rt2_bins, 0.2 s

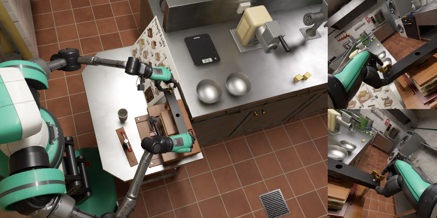R 586 -134 291, 35 9 -93, 93 -14 33, 27, tips 15 18 124, 15 77 126, 7 43 73, -10 40 64, -22 40 57. L 596 138 288, 30 -19 -93, -94 13 -33, 28, tips 15 -17 124, 15 -77 125, 6 -43 73, -10 -41 63, -22 -40 57. Base. Camera 287 -432 1424, 20 37 -90, 95 -30 9

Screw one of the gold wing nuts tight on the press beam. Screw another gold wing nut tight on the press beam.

0 127 129 127 128 128 128 182 128 128 128 128 128 128 128 128 128 128 128 129 128 128 128 127 128 128 128 128 128 182 128 128 128 128 128 128 128 128 128 128 128 129 129 128 129 128 128 128
